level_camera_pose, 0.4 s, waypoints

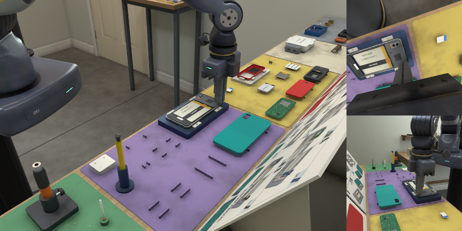R 123 407 704, 2 100 -2, 66 0 75, 2. Base. Camera 449, -1 55 83, 100 1 0
R531602426502600498566500575002 B500500500

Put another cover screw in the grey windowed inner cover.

R531602426502600498566500575006
